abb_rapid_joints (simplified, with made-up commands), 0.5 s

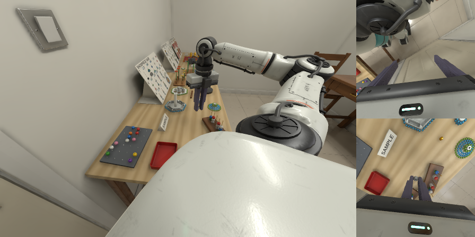R joints 75 108 -65 108 -82 98 40, 275 -553 149, 0 0 -100, -63 -78 -1, 17. L joints 21 116 29 136 -35 101 -126, 195 285 290, 0 0 -100, 0 100 0, 128. Torso joints 287. Base. Head -60 39. Camera 113 -74 487, 39 -67 -64, -87 -50 0
T_ROB_R: MoveAbsJ [75.0,107.8,-65.0,107.8,-82.1,98.5,40.3], v10, fine, tool0;
T_ROB_R: g_MoveTo 16.6;
T_ROB_L: MoveAbsJ [20.5,116.5,28.9,136.2,-35.1,101.0,-125.8], v10, fine, tool0;
T_ROB_L: g_MoveTo 128.0;
Set_torso [287.1];
Set_base [0.0,0.0,0.0];
Set_head [-59.9,39.4];

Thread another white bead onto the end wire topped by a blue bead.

T_ROB_R: MoveAbsJ [75.4,115.1,-68.7,97.0,-82.5,97.2,24.4], v200, fine, tool0;
T_ROB_R: g_MoveTo 14.5;
T_ROB_L: MoveAbsJ [20.5,116.5,28.9,136.3,-35.1,101.0,-125.8], v10, fine, tool0;
Set_base [0.0,-0.1,0.0];
